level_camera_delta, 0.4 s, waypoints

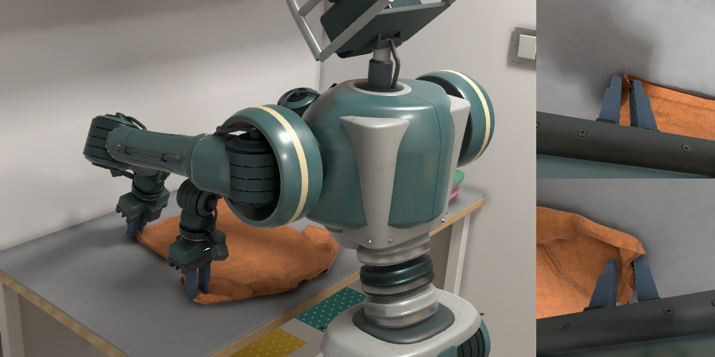R -112 752 1274, 0 100 7, -67 5 -74, 20. L -278 749 1530, -28 90 33, 66 -7 75, 12. Base. Camera 1545, 1 37 93, 100 -4 0

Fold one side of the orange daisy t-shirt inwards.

R506502507500500500487 L504502505499500500489 B500499500
